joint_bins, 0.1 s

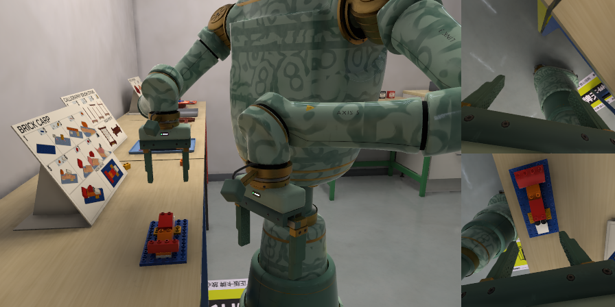R joints 43 24 -63 117 104 -141 70, 337 -86 143, 0 -1 -100, 86 -52 0, 70. L joints 39 56 -63 121 90 -106 92, 336 256 107, 0 0 -100, 0 -100 0, 110. Torso joints 452. Base. Camera 678 628 410, -57 -78 -26, -80 59 -2

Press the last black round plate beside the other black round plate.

done
